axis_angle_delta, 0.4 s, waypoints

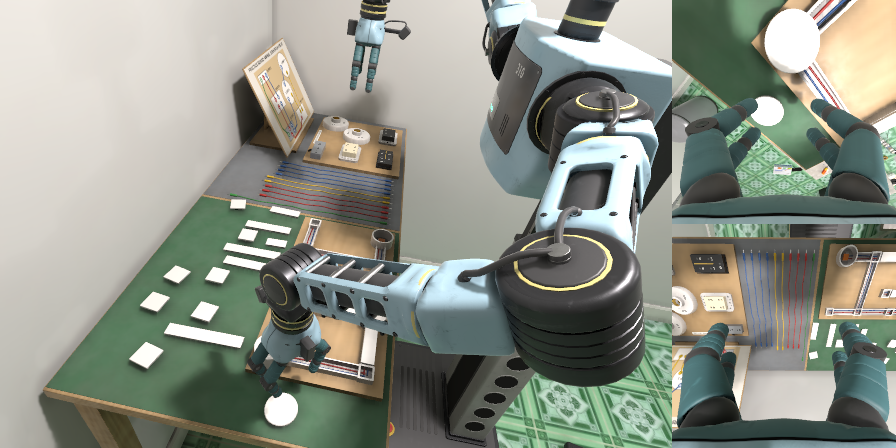R 390 -264 361, 0 0 -100, 0 100 0, 112, tips 19 -66 131, 19 66 131, -19 66 131, -19 -66 131. L 409 373 75, 0 -1 -100, -67 -74 0, 54, tips 19 35 131, 19 -35 131, -19 -35 131, -19 35 131. Base. Camera 340 716 658, 6 -79 -62, -98 -15 10

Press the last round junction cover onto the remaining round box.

right position: 0.0 0.0 0.0
left position: 0.4 3.6 -1.5; rotation: 0.05 -0.01 1.00 11.1; gripper: 5.5; thumb: 0.0 -0.1 0.0; index: 0.0 0.0 0.0; middle: 0.0 0.1 0.0; ring: 0.0 0.1 0.0
base: 0.0 0.0 0.0
